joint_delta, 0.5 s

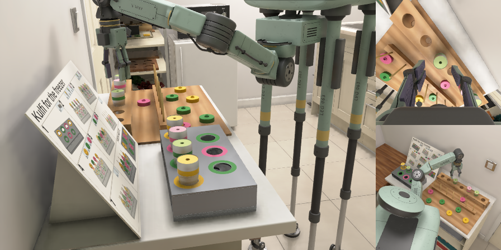R joints -14 117 81 71 66 107 96, 728 -243 1033, 0 0 -100, 36 -93 -1, 60. Torso joints 577. Base. Camera 1209 808 1296, -54 -75 -37, -80 60 -4

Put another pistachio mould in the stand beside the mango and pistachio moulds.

R501495517517498474492500 T499
